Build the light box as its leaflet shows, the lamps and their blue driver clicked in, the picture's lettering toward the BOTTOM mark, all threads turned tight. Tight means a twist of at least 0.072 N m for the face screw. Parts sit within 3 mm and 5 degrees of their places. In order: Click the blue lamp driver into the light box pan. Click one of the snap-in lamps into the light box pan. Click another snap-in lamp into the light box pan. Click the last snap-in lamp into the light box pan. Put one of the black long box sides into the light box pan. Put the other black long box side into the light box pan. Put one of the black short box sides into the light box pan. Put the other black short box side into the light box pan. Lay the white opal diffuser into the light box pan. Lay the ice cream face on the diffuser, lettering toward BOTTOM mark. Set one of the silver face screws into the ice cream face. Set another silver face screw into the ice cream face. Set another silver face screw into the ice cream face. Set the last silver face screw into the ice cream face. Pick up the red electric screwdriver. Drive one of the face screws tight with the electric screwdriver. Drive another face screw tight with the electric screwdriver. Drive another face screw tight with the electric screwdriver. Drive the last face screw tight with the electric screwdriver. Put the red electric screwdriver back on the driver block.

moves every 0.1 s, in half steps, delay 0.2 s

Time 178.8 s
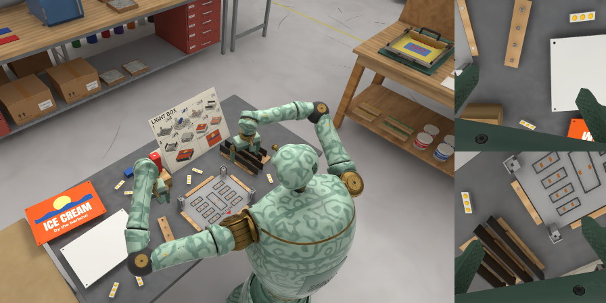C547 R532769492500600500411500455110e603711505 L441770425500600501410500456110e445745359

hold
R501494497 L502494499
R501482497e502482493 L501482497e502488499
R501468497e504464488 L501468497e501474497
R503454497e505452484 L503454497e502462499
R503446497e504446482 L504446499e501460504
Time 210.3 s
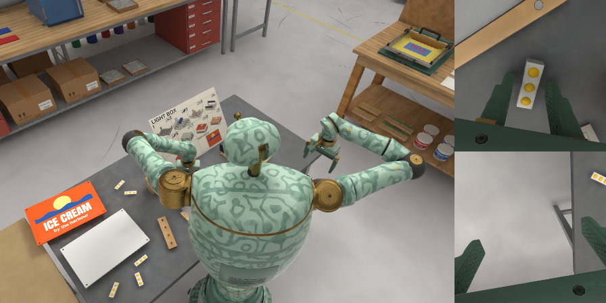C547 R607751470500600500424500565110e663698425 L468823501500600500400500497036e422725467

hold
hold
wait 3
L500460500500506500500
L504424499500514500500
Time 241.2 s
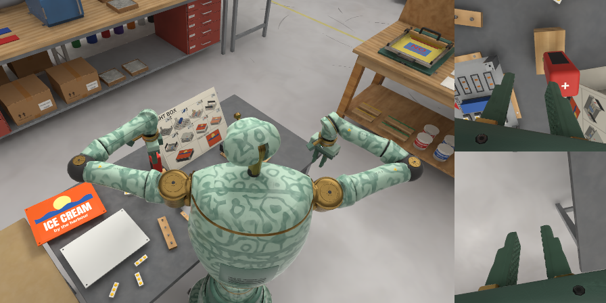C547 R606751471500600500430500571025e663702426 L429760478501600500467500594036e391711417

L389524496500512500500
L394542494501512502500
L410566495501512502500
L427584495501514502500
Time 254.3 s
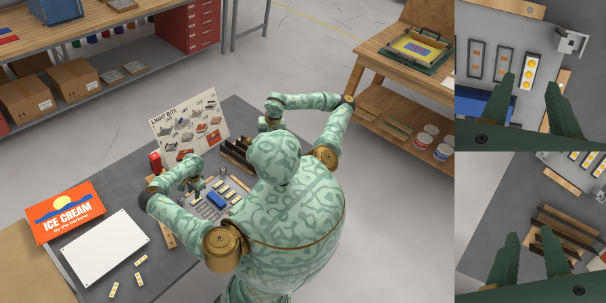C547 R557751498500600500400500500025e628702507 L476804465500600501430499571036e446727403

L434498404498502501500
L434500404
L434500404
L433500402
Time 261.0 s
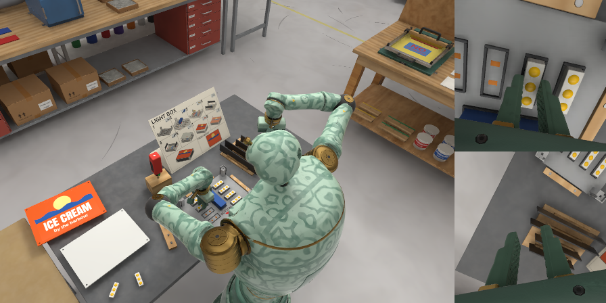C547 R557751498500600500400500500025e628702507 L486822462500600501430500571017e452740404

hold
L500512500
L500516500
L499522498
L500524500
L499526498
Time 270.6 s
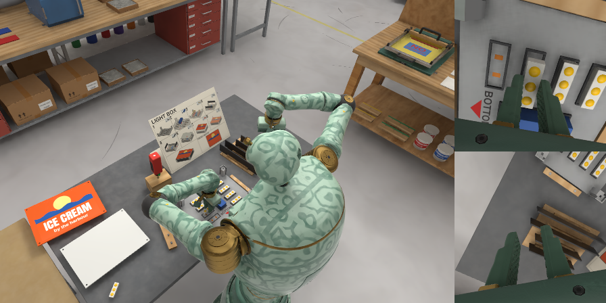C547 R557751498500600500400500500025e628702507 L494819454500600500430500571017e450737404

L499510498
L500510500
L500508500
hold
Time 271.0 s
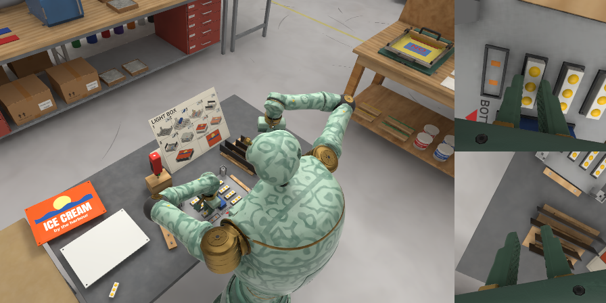C547 R557751498500600500400500500025e628702507 L493822454499600500430499571017e451739403

hold
L499510498
L499514498
L499520498
L499524498
hold
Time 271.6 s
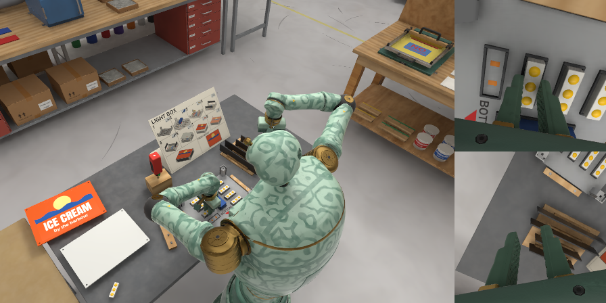C547 R557751498500600500400500500025e628702507 L493822455499600500430499571017e451739404

hold
L499522498
hold
L499520498
L499508498
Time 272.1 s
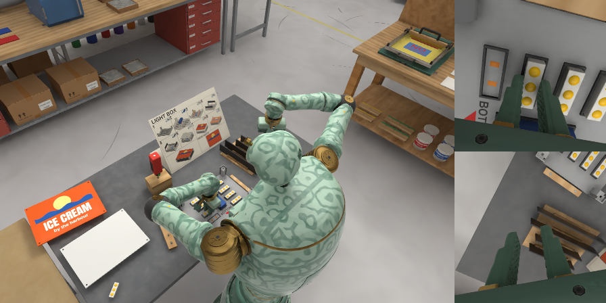C547 R557751498500600500400500500025e628702507 L493822455499600500430499571017e452740404

L499498498
L499494498
hold
hold
hold
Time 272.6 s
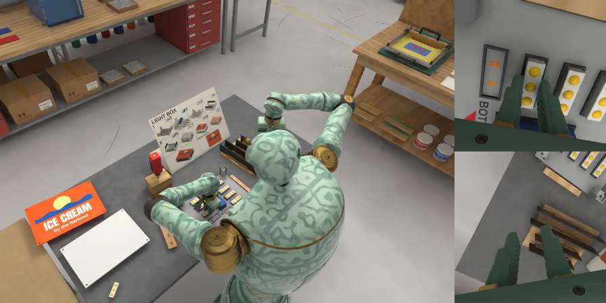C547 R557751498500600500400500500025e628702507 L493822455499600500430499571017e451740403

L499496498498500501510
L499498498498500501508
hold
hold
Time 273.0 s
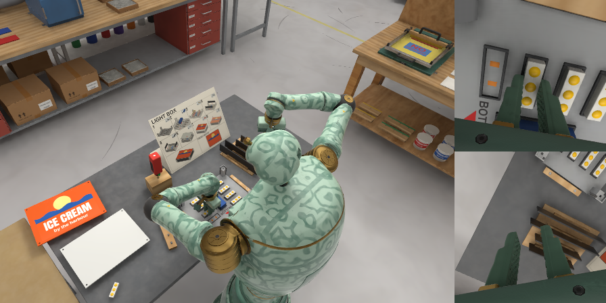C547 R557751498500600500400500500025e628702507 L493822455499600500430499571021e451740403

hold
L502500499
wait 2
L500500500
hold
L499476498500500500511
L496434495502498499500
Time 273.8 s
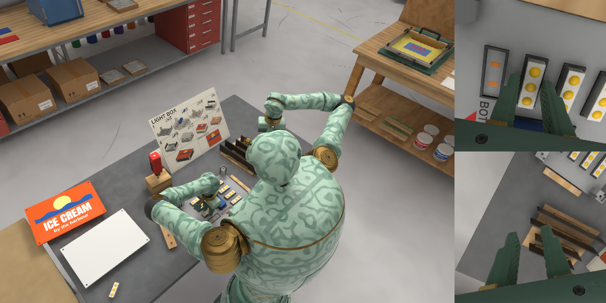C547 R557751498500600500400500500025e628702507 L493822454499600499430500571025e452739404

L478424478502492499500
L450454447500488500500
L430486424497486499500
L423498416497486499500
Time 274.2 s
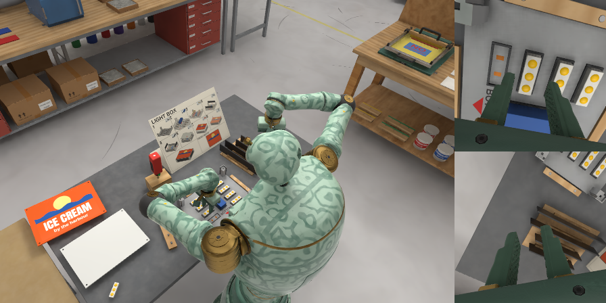C547 R557751498500600500400500500025e628702507 L492812453499600501428499570036e447733402

L423500416498488501500
L423500416500488500500
L423500416500486500500
L423500416498486501500
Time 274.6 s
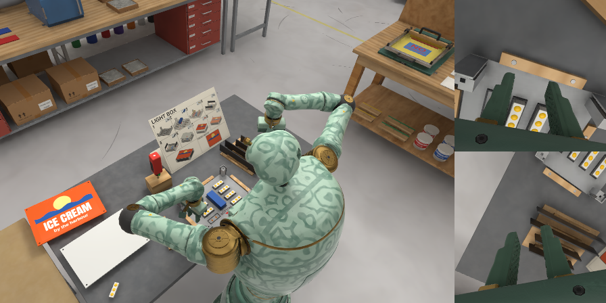C547 R557751498500600500400500500025e628702507 L474810434499600500421499562036e433728378

L423500416498486501500
L424500418498486501500
L426500418498488501500
L426500418500488500500
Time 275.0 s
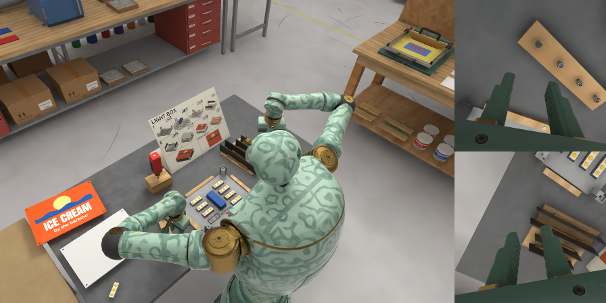C547 R557751498500600500400500500025e628702507 L460810419499600500416499554036e429726361

L426500418500486500500
L423500416498486501500
L424500418498486501500
L426500419498488501500
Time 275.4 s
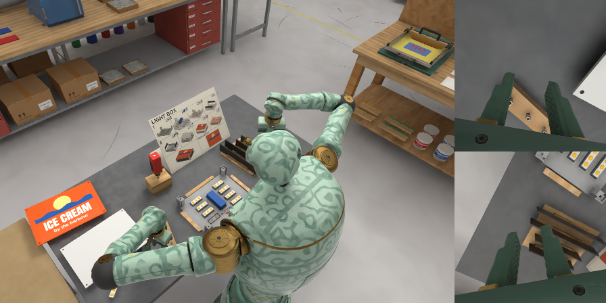C547 R557751498500600500400500500025e628702507 L444810402500600501411499546036e429723339

L426500418500488500500
L426500418500486500500
L424500418498486501500
L424498420498488501500
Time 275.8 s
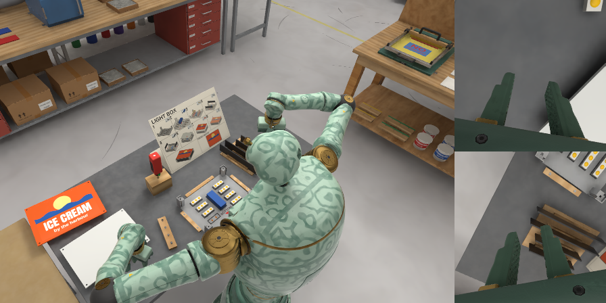C547 R557751498500600500400500500025e628702507 L426810383500600500407500536036e436720318

L426502419500486500500
L429508421500486500500
L445508438500490500500
L473504471
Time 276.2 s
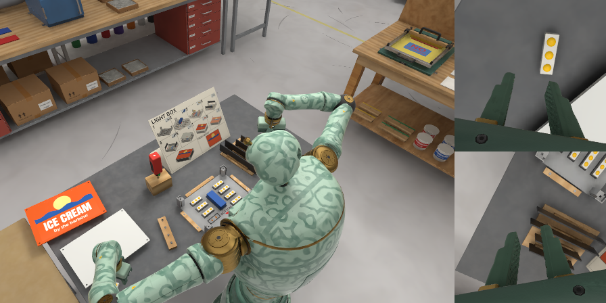C547 R557751498500600500400500500025e628702507 L412810368500600500404500528036e439719312

L494500494499498503500
hold
hold
hold
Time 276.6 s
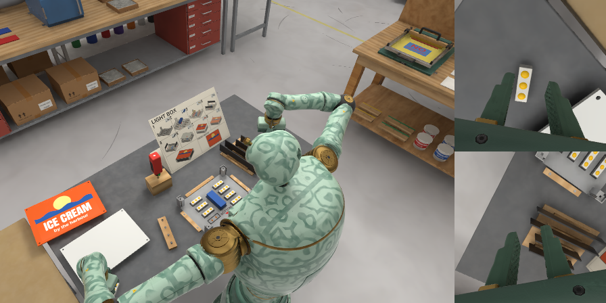C547 R557751498500600500400500500025e628702507 L404812360500600500403500524036e440719310

L509522520500492500500e486502522
L517542538500486500500
L513548532500490500500
L506544513
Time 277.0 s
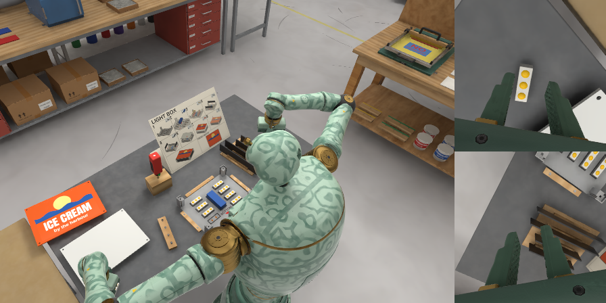C547 R557751498500600500400500500025e628702507 L405813361500600500402500521036e439719312

L503530501
L502514499
hold
hold
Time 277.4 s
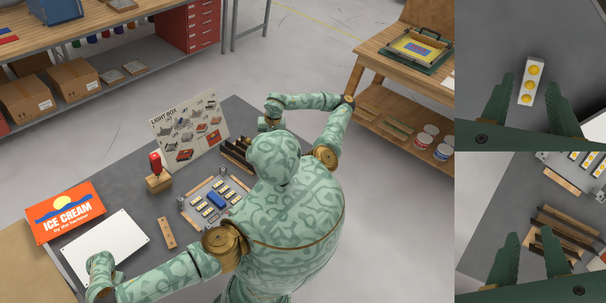C547 R556751498500600500400500500025e628702507 L407823365500600500401500517036e436722318

hold
hold
L500500500500500500464
hold
hold
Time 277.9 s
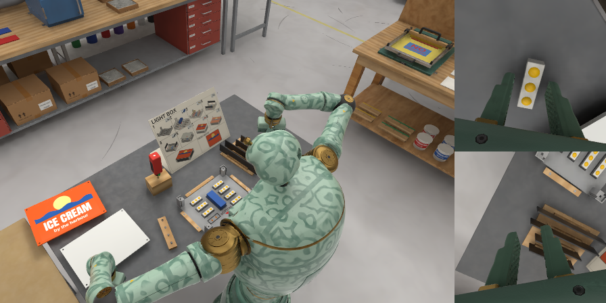C547 R557751498500600500400500500025e628702507 L407823366500600500401500517036e436722319

hold
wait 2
L500452500500502500500
L503406503500506500500
L518396515500510500500
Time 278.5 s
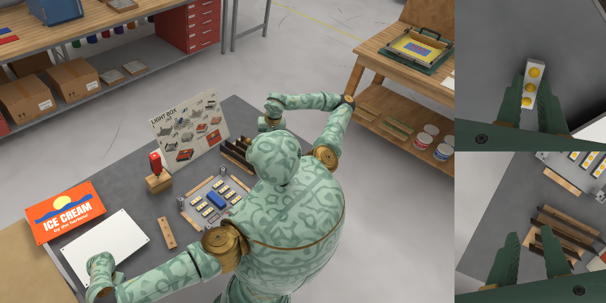C547 R557751498500600500400500500025e628702507 L407823366500600500401500517017e436722319

L539416533499514498500
L560450553499514498500
L576478569499516498500
L585492575500516500500
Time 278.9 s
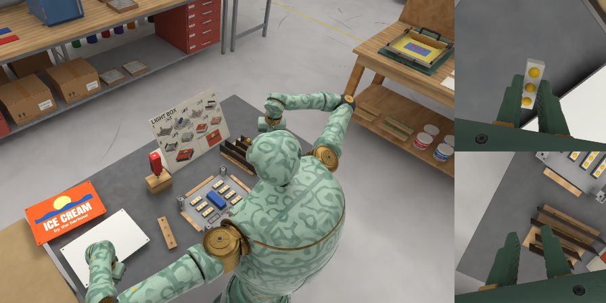C547 R557751498500600500400500500025e628702507 L411804369500600500403500524017e440717311

L587496576500514500500e472502549
L587498576502514499500e470502561
L587500576501514497500
L587500576499514498500
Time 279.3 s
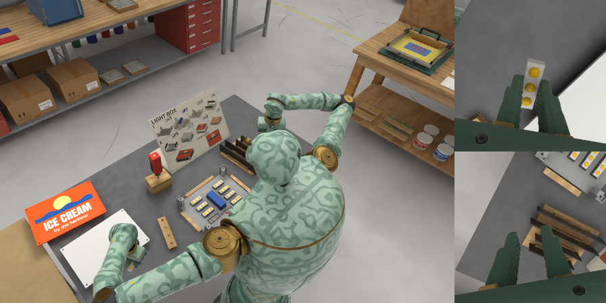C547 R557751498500600500400500500025e628702507 L428802384499600500406500534017e436718318

L587498576500514500500
L586498574502514499500
L586500574502514499500
L586500574502514499500
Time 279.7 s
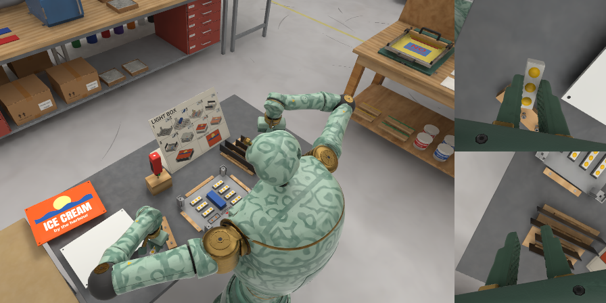C547 R557751498500600500400500500025e628702507 L446801400499600499410500543017e430719336

L587498576502514499500e499504614
L587498576501514497500
L586498574499514498500
L588500574500514500500
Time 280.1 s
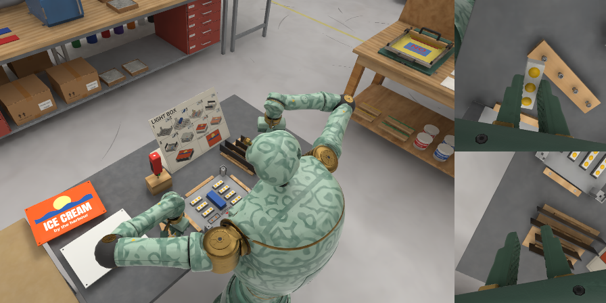C547 R557751498500600500400500500025e628702507 L464802416499600500415500553017e428722359

L586498574502514499500
L587498576502514499500
L585502575502514499500
L576520567502514499500
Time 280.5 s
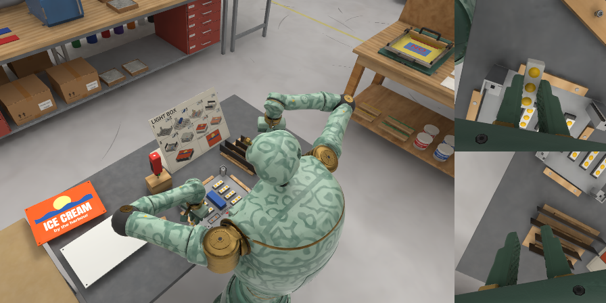C547 R557751498500600500400500500025e628702507 L483802431499600499421500561017e434724384

L563542555502514499500
L538562531502512499500
L513570508502508499500
L499548498
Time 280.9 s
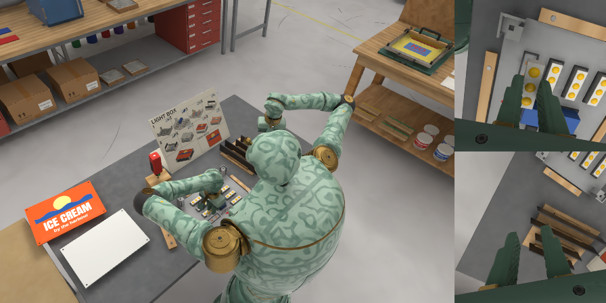C547 R557751498500600500400500500025e628702507 L499806446499600499427500569017e446728403

L497520497
hold
L497500499
L497502499
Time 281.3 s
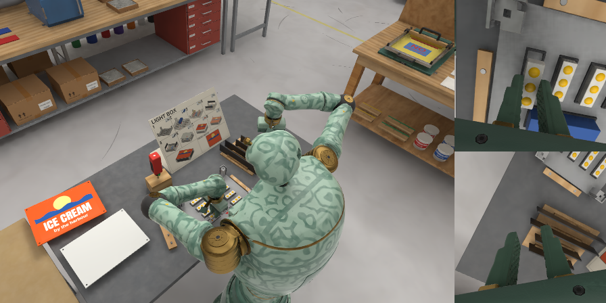C547 R556751498500600500400500500025e628702507 L501816447500600500430500571017e450736403

L497514499
L499526498
L499526498
L499518498
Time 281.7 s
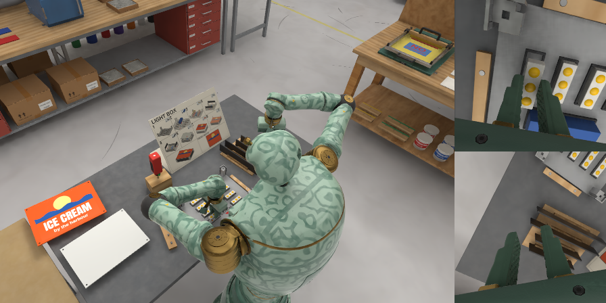C547 R557751498500600500400500500025e628702507 L500818447500600500430500571017e450738403

L500512500
L500510500
hold
hold
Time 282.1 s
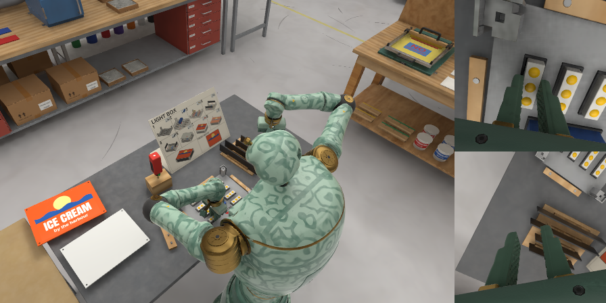C547 R557751498500600500400500500025e628702507 L500822447500600500430500571017e451740403

hold
L500510500
L499514498
L499520498
L499522498
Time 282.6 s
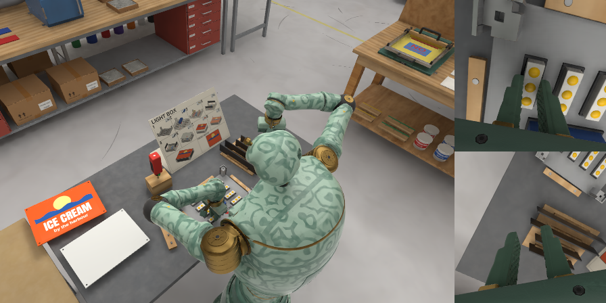C547 R557751498500600500400500500025e628702507 L500822447500600500430500571017e451740403

L499524498
L499522498
hold
hold
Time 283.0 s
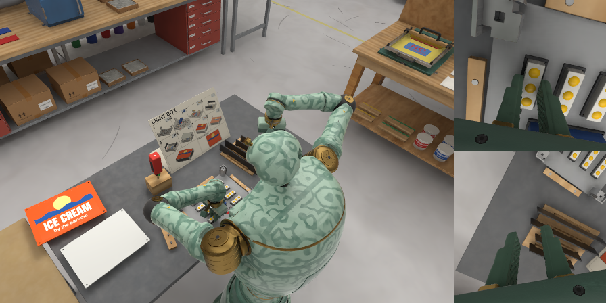C547 R557751498500600500400500500025e628702507 L500823447500600500430500571017e451740402

L499508498
L499496498
L499494498
hold
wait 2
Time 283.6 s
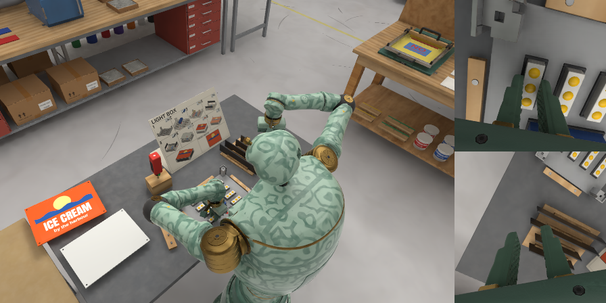C547 R557751498500600500400500500025e628702507 L500823447500600500430500571017e451740402

L500496500500500500510
L500498500500500500508
L499500498
hold
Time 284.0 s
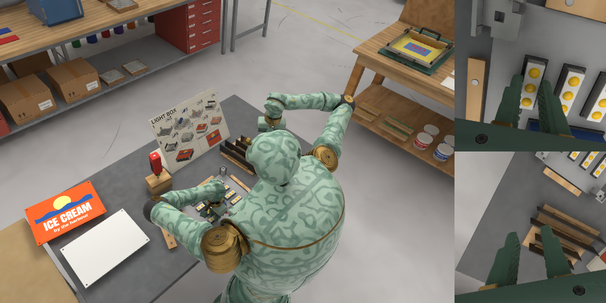C547 R557751498500600500400500500025e628702507 L500822447500600500430500571027e451740402

hold
hold
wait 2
R494510508500516500506 L500456500
R487522517500532500500 L500410500
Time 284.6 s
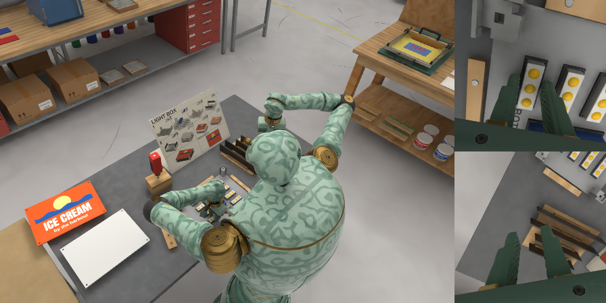C547 R557751498500600500400500500025e628702507 L500823447500600500430500571025e451740402

R484528520500538500500 L498390501
R483528518500538500500 L500392500
R484528520500538500500 L500392500
R484528520502538499500 L500390500
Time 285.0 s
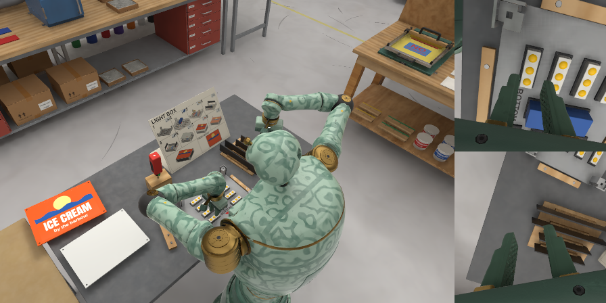C547 R554755501500600500402500518031e626703508 L500808447500600501430499571025e447730403

R484526520503538501500 L500390500
R484526520501538502500 L497392499
R485526518501538502500 L491392492e492424484
R485526518500538500500 L483396482e488430472
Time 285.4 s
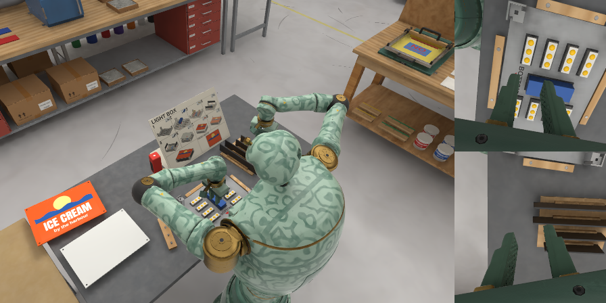C547 R551761506501600500411501545031e623705510 L500785447500600501430499571025e445713404

R483526518500538500500 L470402468e481436456
R484528520502538499500 L457412455e475440439
R484526520503538501500 L445430443
R483526518501538502500 L434450431
